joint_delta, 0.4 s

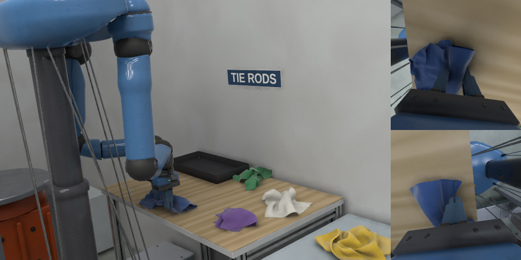R joints -46 -17 107 0 -90 -43, 253 -39 890, 0 0 -100, -100 2 0, 2. L joints -26 -15 103 0 -87 -65, 311 104 877, 0 0 -100, 100 0 0, 34. Torso joints 845. Base. Camera -632 -1452 1544, 58 78 -22, 79 -61 -9

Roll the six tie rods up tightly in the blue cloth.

R496497550506444505501 L500500497500504499495 B500500500
